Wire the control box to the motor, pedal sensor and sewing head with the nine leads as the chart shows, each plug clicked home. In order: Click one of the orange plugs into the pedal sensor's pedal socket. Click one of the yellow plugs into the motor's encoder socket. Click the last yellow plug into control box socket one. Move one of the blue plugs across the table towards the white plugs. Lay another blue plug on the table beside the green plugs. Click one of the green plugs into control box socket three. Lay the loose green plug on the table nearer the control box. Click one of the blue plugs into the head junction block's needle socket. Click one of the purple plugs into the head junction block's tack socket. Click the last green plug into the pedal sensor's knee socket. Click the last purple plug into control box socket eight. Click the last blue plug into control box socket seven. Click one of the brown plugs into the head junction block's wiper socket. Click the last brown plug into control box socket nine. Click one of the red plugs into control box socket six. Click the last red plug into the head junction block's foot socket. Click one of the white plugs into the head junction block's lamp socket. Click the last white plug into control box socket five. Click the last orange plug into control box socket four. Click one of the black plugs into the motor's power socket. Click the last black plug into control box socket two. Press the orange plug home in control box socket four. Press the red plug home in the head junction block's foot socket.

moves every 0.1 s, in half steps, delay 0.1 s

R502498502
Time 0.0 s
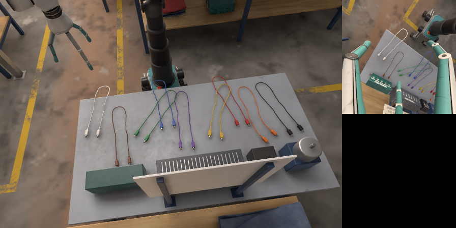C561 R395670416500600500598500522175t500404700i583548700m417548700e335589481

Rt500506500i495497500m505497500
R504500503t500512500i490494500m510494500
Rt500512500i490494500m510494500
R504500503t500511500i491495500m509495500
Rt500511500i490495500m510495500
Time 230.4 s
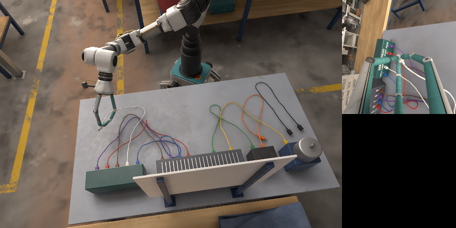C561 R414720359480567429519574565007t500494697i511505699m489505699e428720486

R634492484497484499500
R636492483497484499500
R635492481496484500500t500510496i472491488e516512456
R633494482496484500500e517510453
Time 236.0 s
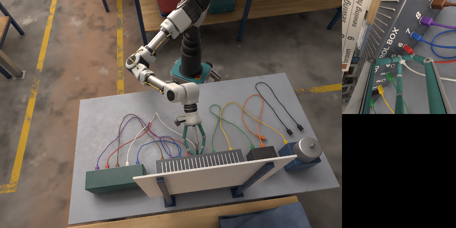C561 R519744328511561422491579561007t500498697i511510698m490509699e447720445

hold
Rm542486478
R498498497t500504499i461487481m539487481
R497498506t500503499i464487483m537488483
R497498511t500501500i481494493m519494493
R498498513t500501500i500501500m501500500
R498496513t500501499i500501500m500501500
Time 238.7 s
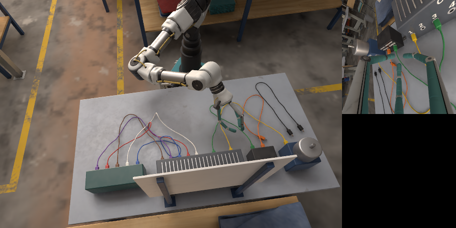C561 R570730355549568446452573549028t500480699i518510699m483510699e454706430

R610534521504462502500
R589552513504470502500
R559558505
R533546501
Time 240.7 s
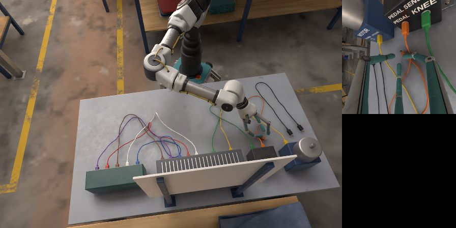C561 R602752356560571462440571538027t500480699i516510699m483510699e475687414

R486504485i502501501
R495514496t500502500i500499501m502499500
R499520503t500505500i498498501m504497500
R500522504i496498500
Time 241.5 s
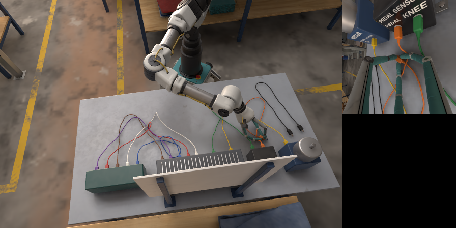C561 R600756353560571462440571538015t500487700i512503699m486508699e475687414

Rt500504499i494500499m506497499
Rt500510496i485494495m516491495
R498500504t500508496i487495496m514492495
Rt500509497i486496496m514493495
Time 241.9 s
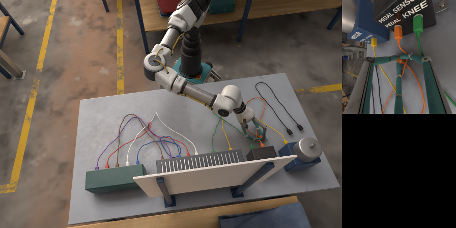C561 R600756353560571462440571538010t500491698i510502699m487506699e475687414

Rt500509497i485495495m516492494
R501496506t500510497i483495494m517492494
R506486515t500511496i482494493m518491493
R511474523t500512495i481493492m520490492
R512456525t500512495i479492491m521489491
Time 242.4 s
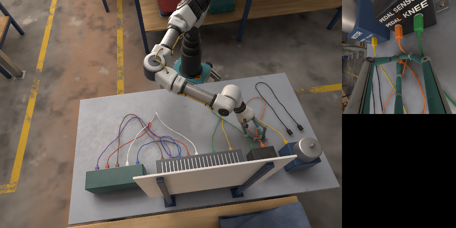C561 R600755354560571462440571538007t500494698i510502699m487506699e475687414

R509442520t500509497i482494493m518490493
R504434514
R498432508
R483430503e487506505
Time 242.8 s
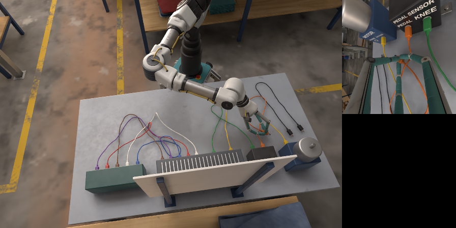C561 R602746357560570462441571538007t500495697i510502699m487506699e474687414

R464430498500502500500e473514513
R434436495499514498500e453536527
R407448492496528498500
R387464490494538497500
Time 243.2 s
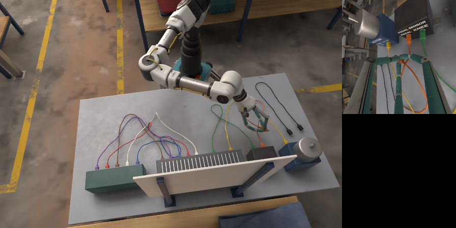C561 R594735356559570459443571540007t500495697i510502699m487507699e470690416

R380476489492544495500i481493492m520490492
R379484488492544495500t500510496i479491491m522488491
R378488486494546497500t500509497i481493492m520490492
R378490486494544497500t500510496i479491491m522488491
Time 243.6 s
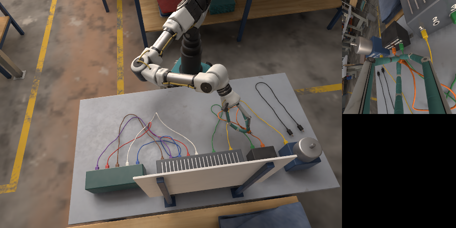C561 R573731352549566443456575550006t500495697i510502699m487506699e459702426

R378492486494544497500t500512495i476490489m524487489
R378496486494544497500t500513495i475489489m525486489e460538554
R380498485494546497500t500511496i478491490m523488490
R382508481494546497500t500509497i480492492m521489491
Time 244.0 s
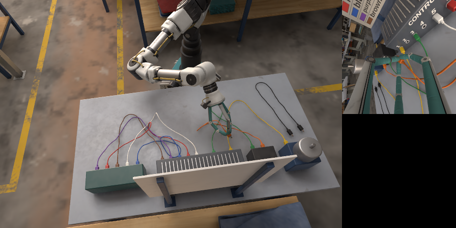C561 R551730348533563430472578556006t500496697i509502699m488506699e451712435

R388520475494544497500t500507498i482494493m518490493
R410546465495540499500
R434564460495532499500
R463572461497522499500
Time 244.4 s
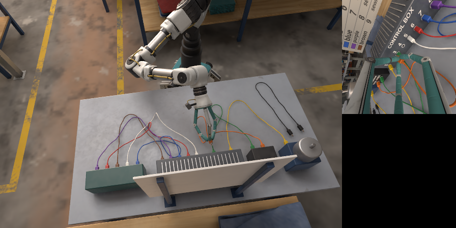C561 R532735343516560421489580559006t500495697i510502699m487506700e447717443

R483562468m519491492e501506502
R496536481
R499514494498500501500
hold
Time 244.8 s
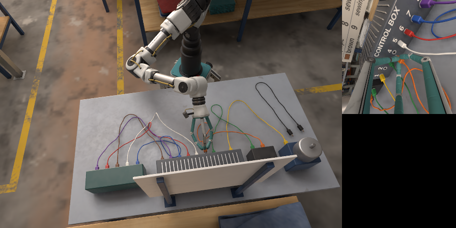C561 R528745337510559420493581559006t500495697i510502699m487506699e447719444

hold
hold
R503496498503506501500
R503494494504510500500
R505492488507514500500
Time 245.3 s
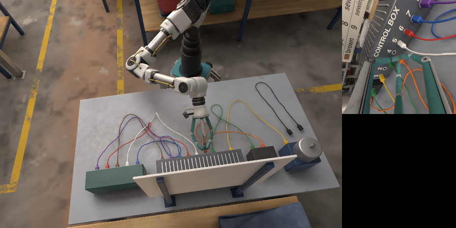C561 R528745337510559420493581559006t500495697i510502699m487506699e447719444

R502494487509516499500
R502492487
R502496487503506501500
R502496487
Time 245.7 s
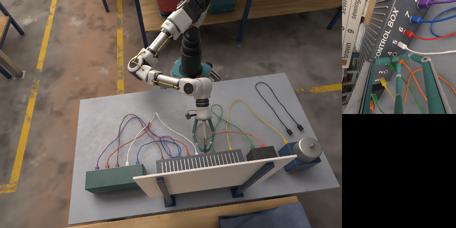C561 R528745334503563422498578562006t500495697i510502699m487506699e451716438

R502496487
hold
R500496496t500507497i481493492m520490492
R499498498500500500500t500509497i478492491m522488491
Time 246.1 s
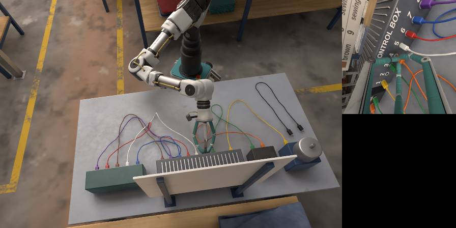C561 R529744332502563422498578563006t500496697i510502699m487507699e452715436

Rt500511495i476490489m525487489
Ri475490488m526486488
R501498497t500514494i471487486m530484486
R501496490t500518492i465484482m535480482
R499496482t500519492i464484481m537480481
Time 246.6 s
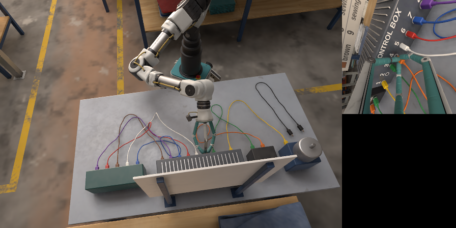C561 R529744332502563422498578563005t500497696i509502699m488507699e452715436

R497496479
R496496481m537480480
R497496483t500516493i463483480m537478480
R501498486m535478481
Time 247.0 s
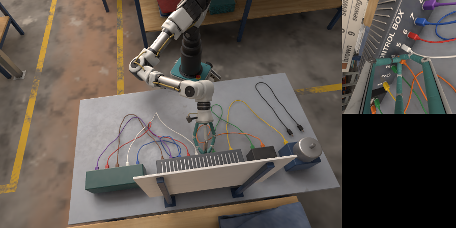C561 R529744330502563423498577563003t500500695i509503698m489509699e453714435

R504500486
R505502488
R502502487t500513495i462484480m535476481
R497502488
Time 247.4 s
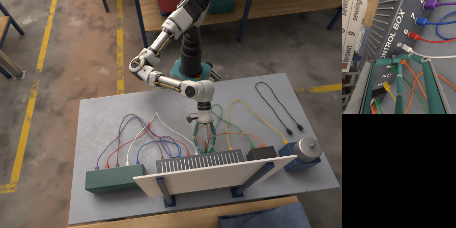C561 R529744330502563423498577563004t500501694i509502698m489510699e453714434

Rt500516493i465483481m534477481
hold
hold
R491506493i470491485
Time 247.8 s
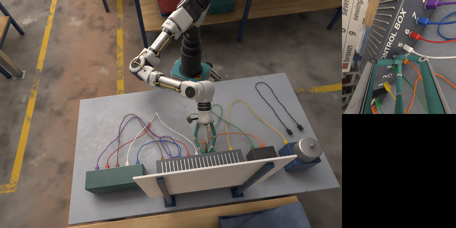C561 R530743329503563422498578563003t500508691i501492694m493503697e454714434

R486506499t500501501i484499494m522490489
R487508498t500495504i491503499m515493494
R492508498t500478511i510514509m495505504
Rt500478511i508513509m498503504
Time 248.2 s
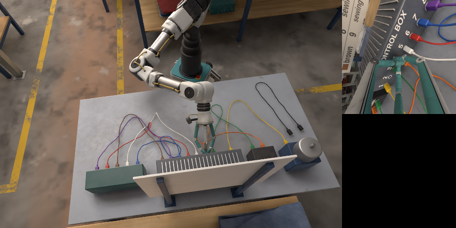C561 R529743328503563422498578563006t500513689i495488691m498500696e453714435

Rm500502502
Rm503502501
Rt500491505i496508501m508500497
R500500500500500500500
hold
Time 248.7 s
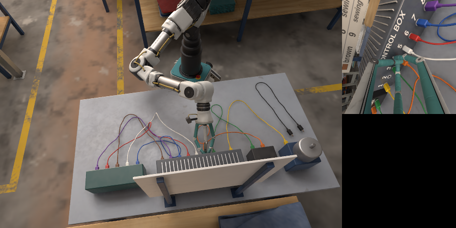C561 R528743329503563422498578563004t500508692i499489695m495498699e453715435

hold
hold
hold
R501502502
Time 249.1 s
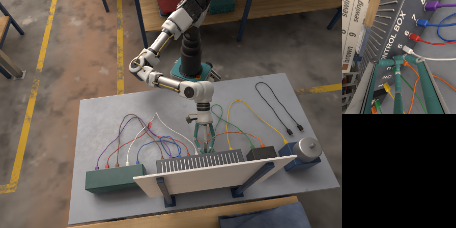C561 R528743329502563422498578563004t500509693i499490695m495499699e453715435

R501504502t500488506i501506502m504502499
R502504503t500484506i506509503m500504499
Rt500477506i514514503m493508500
R501504502t500473506i517520503m489511500
Rt500475506i513519503m489512502
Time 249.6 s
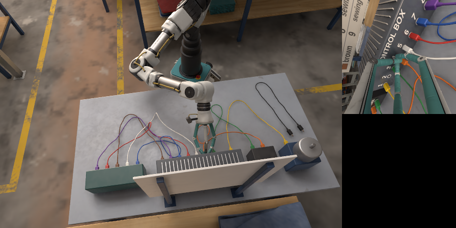C561 R529744329502563422498578563002t500499696i510496698m490498698e453715435

Rt500489502i506509501m490513503
Rt500489502m492512502
Rt500489502m495506501
Rt500488503
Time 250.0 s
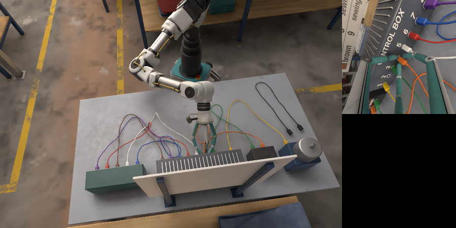C561 R529744330503563422498578563023t500486698i518510700m483510699e453715435

R500498500500502500500t500487503m496504501
R500496500t500486504
R500496500t500485504
Rt500485504m496502502
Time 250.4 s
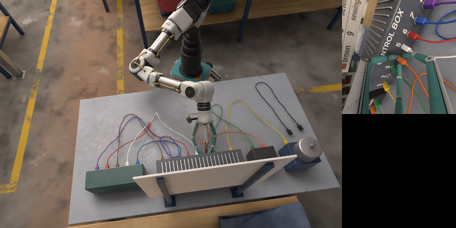C561 R529744330502563423499577563025t500484698i518510700m483512699e453715435

R499490498t500485504
R498484501498498501500t500484504
R498480508497494499500m497501501
R497476515497488499500t500484503m500499500
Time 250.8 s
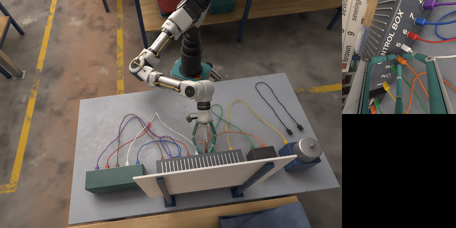C561 R529744331502563423498577563029t500482699i518510700m479513701e453715435

R496476521497486499500t500485502m502497499
R496478521496486500500m503497499
R497484515496490500500t500494501
Rt500501500
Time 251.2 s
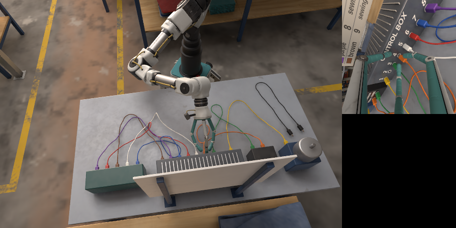C561 R529740333508562422494578562037t500467702i518510700m481511700e451717439

R499494505t500510499
Rt500512498
hold
R499500503t500504499
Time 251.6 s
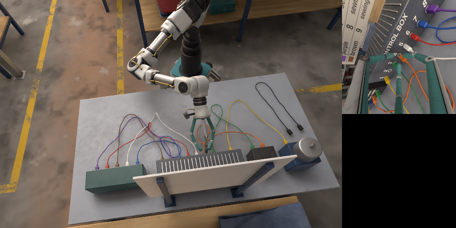C561 R528740334509561422493579561030t500477700i518510700m482510700e450718440

R501510502
R502524499t500504500i497499500m504498500
R501530497t500506500i495498500m506497500
R500528496
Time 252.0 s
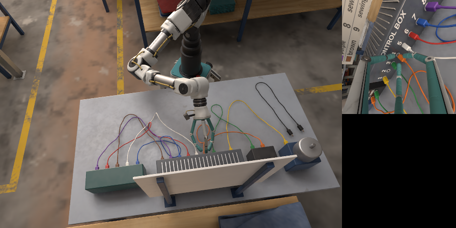C561 R529743334509561422493579561025t500481700i516509700m484509700e450718440

R499518498t500506500i495497500m506497500
R500506500t500506500i495497500m506497500
Rt500506500i499500500m501499499
Rt500502500m501500499
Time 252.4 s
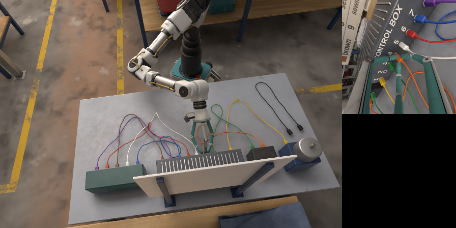C561 R529746333509561422493579561014t500489700i513507700m488506701e450719441

Rt500507497i489495496m512494495
Rt500514494i480489492m522488492
R499498503t500520491i473485488m528484487
hold
Rt500517493
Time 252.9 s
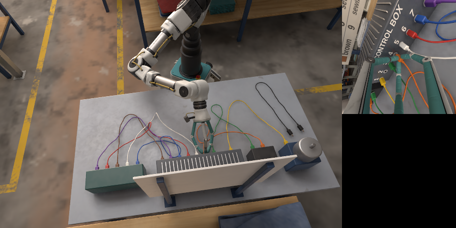C561 R529746333509561421493579561008t500493698i512505700m490505700e450719441

R498498501502500499500t500519493i470484486m530484485
R500496493t500523490i465481481m536481480
R500492484t500524489i464481480m537480479
R499494479i464480480
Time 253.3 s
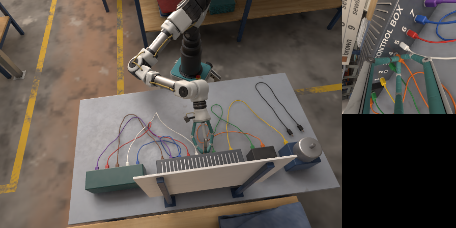C561 R529745333510562422493579561007t500495697i511506699m490505699e450719441

R498496480t500521491i463479480m538479479
R498496485
R499496487t500516494i462480480e504490491
R503498489e504490491
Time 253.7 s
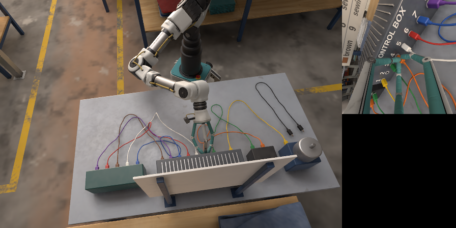C561 R529744331510562422493578562003t500499695i511505699m490505699e451718439

R505502488e502490492
R503504489t500515494i461481479m538480479
R498504489
Rm540480478
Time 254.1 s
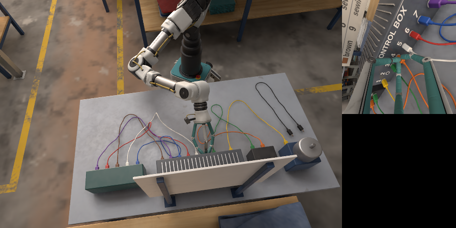C561 R529744330510562422493578562003t500499695i511505699m490505699e451717439

hold
hold
R499500503t500513495i465485482m536484481
R499500510t500509497i474489489m527488488
R498500513t500503499i491496497m510496497
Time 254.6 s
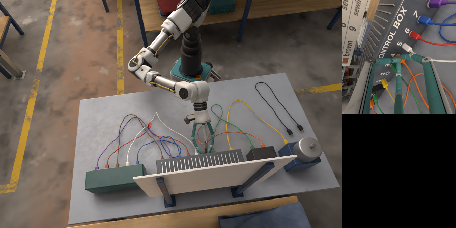C561 R529745330510562422493579561004t500499695i511505699m490505699e451717439

R498498513t500500499i500501500m500501500
Rt500500499i501502500m499502500
R500496512t500500499i501502500m499502500
R499496510t500499500i501502500m499502500
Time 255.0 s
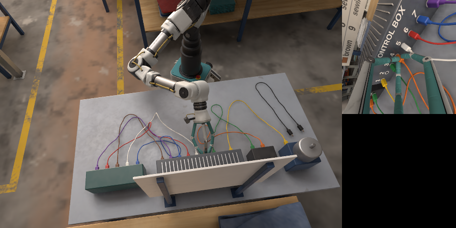C561 R529745331510562422493579561009t500496696i514505700m487505700e450718440

R500494507t500494501i504504500m496504500
R499490505t500487502i506505499m495504499
R500482507t500487503i504504500
R499466519i501501500m498502500
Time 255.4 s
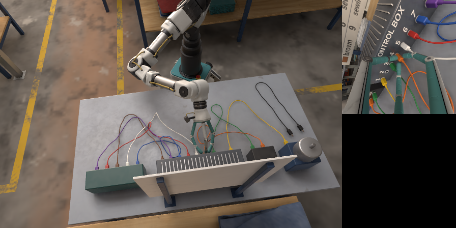C561 R529744332510562422493579561023t500486697i518510699m483509699e450718440

R505450532
R525434550500498500500t500498501
R553428562501496502500
R585440561503494501500e529460451
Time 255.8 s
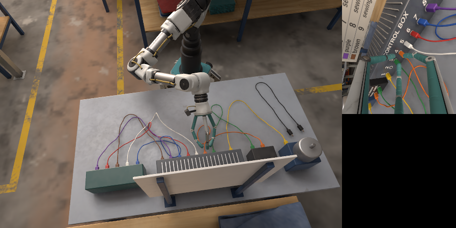C561 R531736338510562422493579561028t500480699i518510699m482510700e450717440

R607460555504492502500e540442434
R622480546505490501500e552434427
R628490541505488501500e559424426
R629494538505488501500e570412426
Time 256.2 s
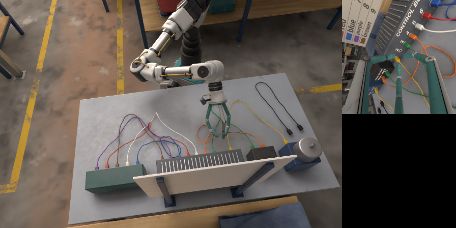C561 R550730347513564424489577563028t500480700i518510699m482510700e456709430

R629496538504488502500e577400429
R632496538503488501500
R632494538504488500500
R630494539504490500500
